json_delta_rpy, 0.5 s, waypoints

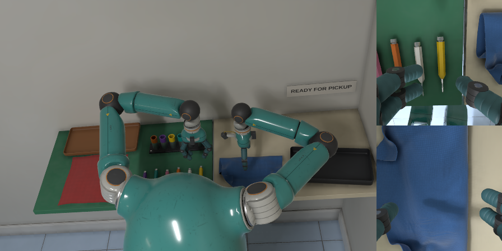R 423 -124 68, 1 0 -100, 99 14 1, 91, tips 0 -55 146, 12 54 147, -12 54 147. L 359 49 124, 0 2 -100, 10 -99 -2, 36, tips 0 27 146, 12 -26 147, -12 -26 147. Base. Camera -727 -372 1428, 66 26 -70, 23 -96 -14

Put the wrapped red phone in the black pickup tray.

{"right": {"position": {"x": 1.2, "y": 3.4, "z": -0.2}, "rotation": {"roll": 0.3, "pitch": -0.2, "yaw": 2.6}, "grip": 0.73, "thumb": {"thumb_x": 0.0, "thumb_y": -0.2, "thumb_z": 0.0}, "index": {"index_x": 0.0, "index_y": 0.4, "index_z": 0.0}, "middle": {"middle_x": 0.0, "middle_y": 0.1, "middle_z": -0.1}}, "left": {"position": {"x": 0.2, "y": 3.2, "z": 2.0}, "rotation": {"roll": 0.1, "pitch": 0.1, "yaw": 0.0}, "thumb": {"thumb_x": 0.0, "thumb_y": 0.5, "thumb_z": -0.5}, "index": {"index_x": 0.0, "index_y": -1.0, "index_z": -0.3}, "middle": {"middle_x": 0.0, "middle_y": -0.6, "middle_z": 0.2}}, "base": {"forward": 0.0, "left": 0.1, "turn_left": 0.0}}
